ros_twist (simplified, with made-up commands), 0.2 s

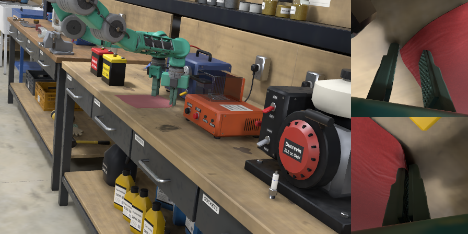R 511 -57 -4, 1 0 -100, 83 -56 1, 3. L 502 114 0, 0 -1 -100, -62 -78 1, 29. Base. Camera -396 -1895 486, 44 86 -25, 90 -42 12

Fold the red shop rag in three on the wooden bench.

right_twist: {linear: {x: 0.000, y: 0.000, z: 0.000}, angular: {x: 0.00, y: 0.00, z: 0.00}}
right_gripper: {position: 0.005}
left_twist: {linear: {x: -0.008, y: -0.010, z: -0.012}, angular: {x: 0.00, y: 0.04, z: 0.00}}
left_gripper: {position: 0.023}
cmd_vel: {linear: {x: 0.000, y: 0.000}, angular: {z: 0.00}}
